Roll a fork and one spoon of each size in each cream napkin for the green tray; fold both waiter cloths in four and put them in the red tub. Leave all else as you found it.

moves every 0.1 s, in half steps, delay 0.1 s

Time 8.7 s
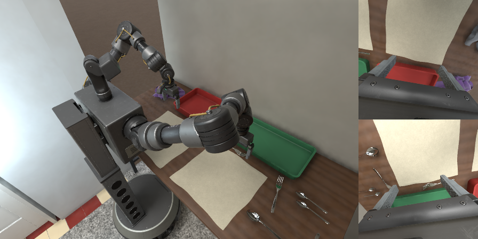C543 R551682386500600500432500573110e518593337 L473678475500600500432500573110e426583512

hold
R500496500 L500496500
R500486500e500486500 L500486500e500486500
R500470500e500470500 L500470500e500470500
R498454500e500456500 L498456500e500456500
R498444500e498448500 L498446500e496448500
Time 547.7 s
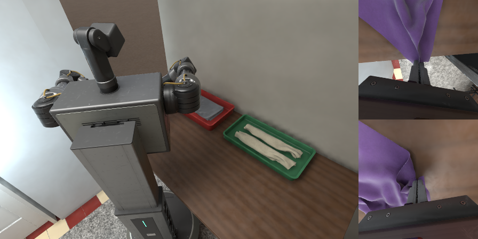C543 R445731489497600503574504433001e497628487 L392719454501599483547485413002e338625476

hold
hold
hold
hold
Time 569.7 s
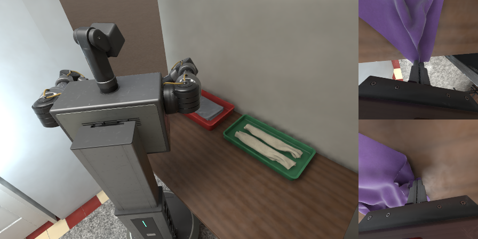C543 R447731488497600503568504427000e500629487 L392719454501599483547485413002e338625476

hold
hold
hold
hold
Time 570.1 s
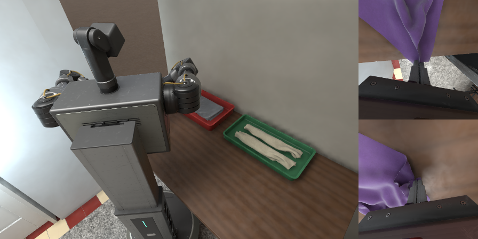C543 R447731488497600503568504427000e500629487 L392719454501599483547485413002e338625476

hold
hold
hold
hold
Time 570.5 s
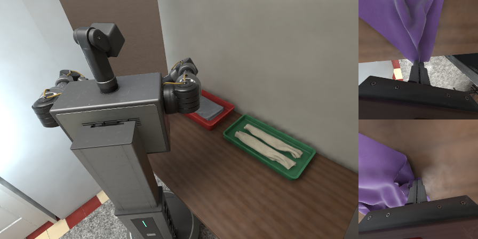C543 R447731488497600503568504427000e500629487 L392719454501599483547485413002e338625476

hold
hold
hold
hold
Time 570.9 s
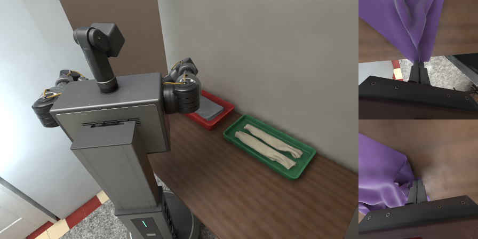C543 R447731488497600503568504427000e500629487 L392719454501599483547485413002e338625476

hold
R500502500498500498500
R500498498
R500492498
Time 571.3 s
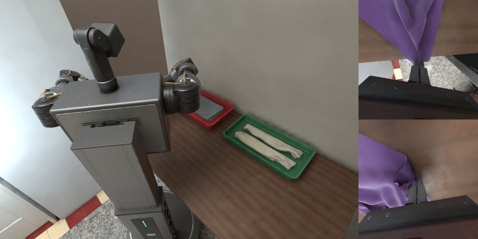C543 R447731488497600503568504427000e500629487 L392719454501599483547485413002e338625476

R500486498498500498500
R500482500
R498482498498500498500
R498482498498500498500
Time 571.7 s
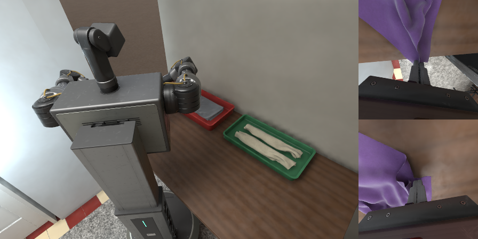C543 R447729488499600501568502427000e499627487 L392719454501598483547485413002e338625476

R498482498498500498500
R500484500498500498500
R500488498498500498500
hold
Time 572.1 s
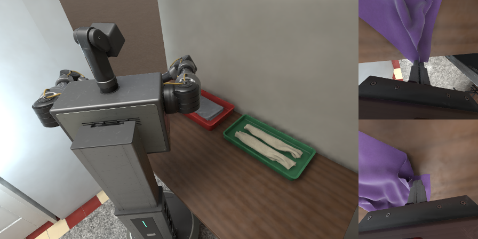C543 R446726488500600500568500427000e498625488 L392719454501599483547485413002e338625476

hold
hold
hold
R500502500500502500511
R502504500500504500522
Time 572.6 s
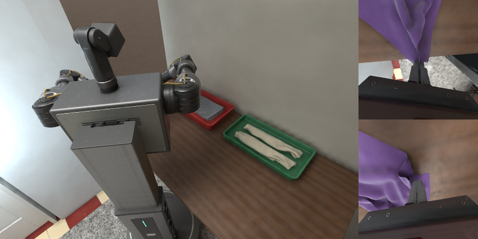C543 R446725487500600499568499427000e498624488 L392719454501599483547485413002e338625476

R502506498502506502500
R504508498502506502514
R504508498502506502500
R504508498500506500506
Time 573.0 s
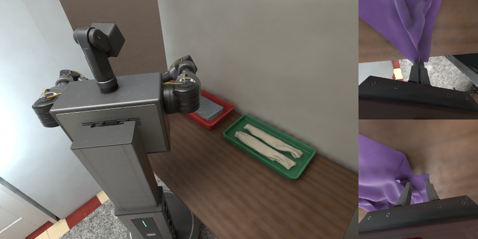C543 R447726487499600500566501425033e499625488 L392719454501599483547485413002e338625476

R504508498502506500500
hold
R502504500502504502500
R500502500500502502500
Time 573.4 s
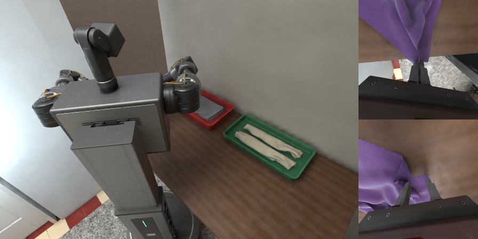C543 R447728487499600501563501423039e500627487 L392719454501599483547485413002e338625476

hold
hold
hold
hold
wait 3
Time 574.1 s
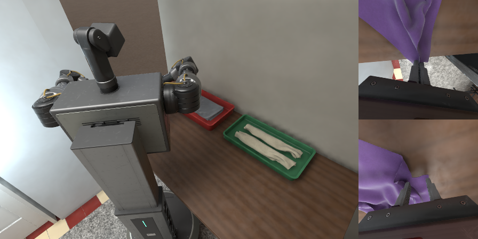C543 R447728487499600501563502422039e500627487 L392719454501599483547485413002e338625476

hold
R502504498500500500497
R502510498
R502516496
R502516498500498500500
R502510498
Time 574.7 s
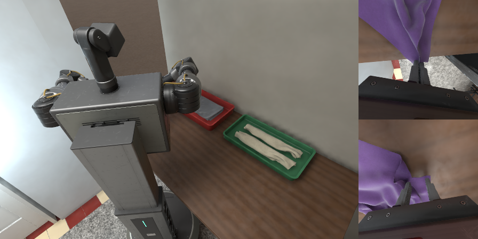C543 R447729487499600501563502422036e500628487 L392719454501599483547485413002e338625476

hold
hold
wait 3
R500502500
R500504500
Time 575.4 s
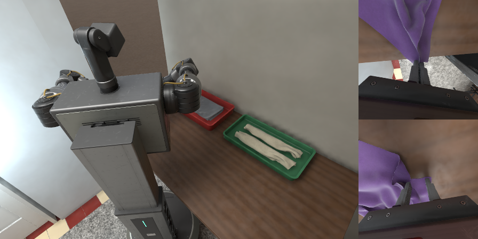C543 R448731486499600501564502423036e500629487 L392719454501599483547485413002e338625476

R500506500
R500506500
hold
hold
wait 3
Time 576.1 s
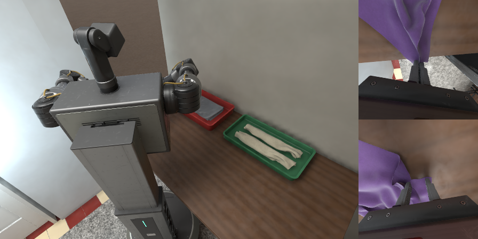C543 R448731486498600502564503423036e500629487 L392719454501599483547485413002e338625476

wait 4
R500506500500502500500
R500506500502502500500
R500504498
R500504498502500502500
R500506500
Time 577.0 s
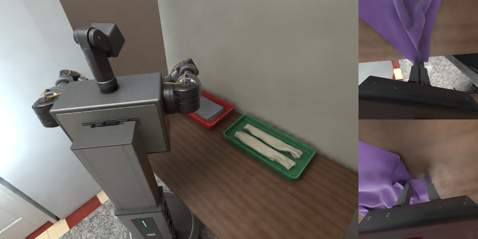C543 R448731486498600503563504422036e501630487 L392719454501599483547485413002e338625476

hold
hold
R500504500
hold
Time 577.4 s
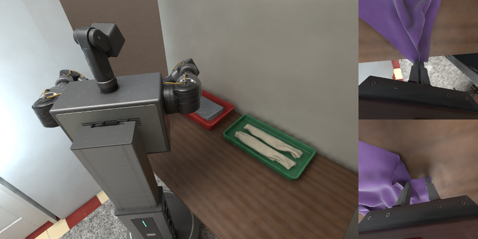C543 R448731486497600503563505422036e501630487 L392719454501599483547485413002e338625476

hold
R500506500
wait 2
R500506500502500500490
R500506500502500500490
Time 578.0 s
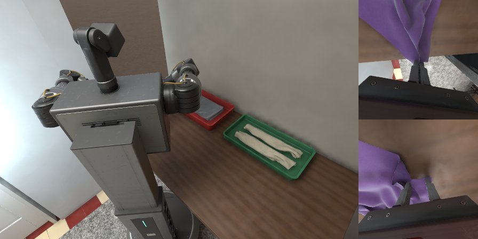C543 R448731486497600503563504422036e501630487 L392719454501599483547485413002e338625476

R500506498500500500490
hold
hold
R500504498
R500506498500500500493
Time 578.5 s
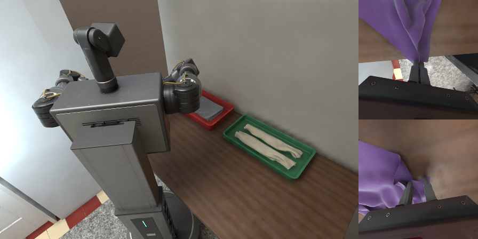C543 R447731486497600504563505422026e501630487 L392719454501599483547485413002e338625476

hold
R500506496
R500504496
R500506496
hold
R500506496498500500493
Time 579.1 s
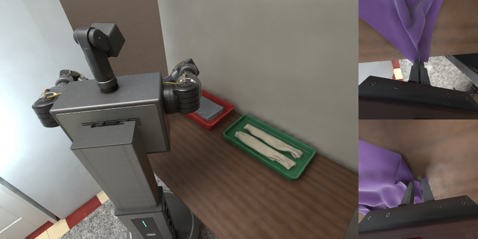C543 R447731486497600504563505422020e501630487 L392719454501599483547485413002e338625476

hold
R498506496
hold
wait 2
R500506496500500500493
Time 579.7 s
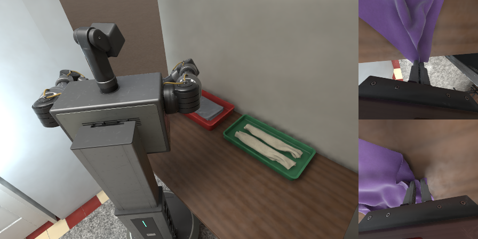C543 R447731486497600504563505422013e501630487 L392719454501599483547485413002e338625476

R500506494500500500493
R500506496
hold
hold
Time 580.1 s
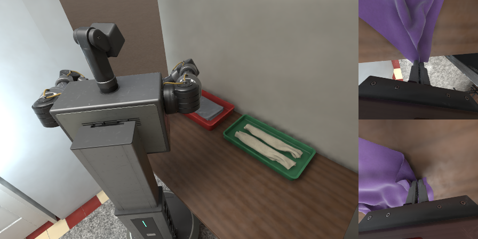C543 R447731486496600505563506422004e501630487 L392719454501599483547485413002e338625476

hold
hold
hold
hold
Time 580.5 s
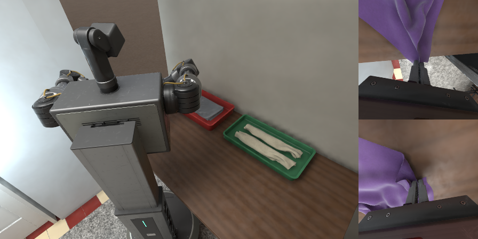C543 R447731486497600505563506422004e501630487 L392719454501599483547485413002e338625476

hold
hold
hold
hold
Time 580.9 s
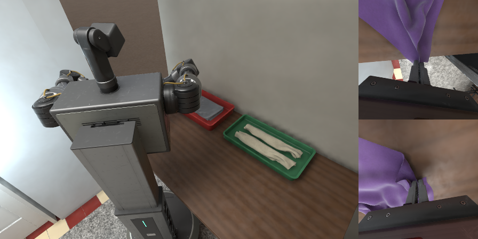C543 R447731486497600505563506422004e501630487 L392719454501599483547485413002e338625476

hold
hold
hold
hold
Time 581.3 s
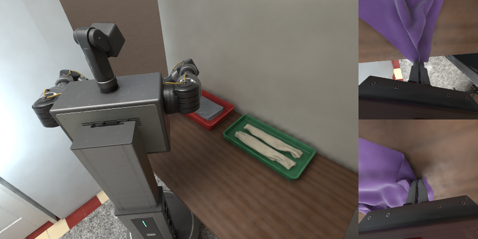C543 R447731486497600505563506422004e501630487 L392719454501599483547485413002e338625476

hold
hold
hold
hold
